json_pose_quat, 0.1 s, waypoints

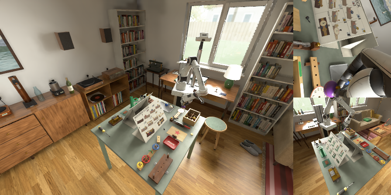R 506 120 160, -34 -20 -92, 42 -90 4, 0, tips 21 51 177, 23 81 178, 9 62 97, -14 58 86, -31 57 78. Base. Camera 1767 191 1064, -76 -34 -56, -40 92 -1
{"arm": {"position": [0.506, 0.120, 0.160], "rotation": [0.065, 0.957, 0.208, -0.192], "gripper": 0.000, "thumb": [0.021, 0.051, 0.177], "index": [0.023, 0.081, 0.178], "middle": [0.009, 0.062, 0.097], "ring": [-0.014, 0.058, 0.086], "little": [-0.031, 0.057, 0.078]}, "base": [0.000, 0.000, 0.000]}

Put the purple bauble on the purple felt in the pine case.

{"arm": {"position": [0.500, 0.161, 0.160], "rotation": [0.056, 0.961, 0.182, -0.199], "thumb": [0.022, 0.055, 0.176], "index": [0.023, 0.076, 0.177], "little": [-0.030, 0.057, 0.079]}}
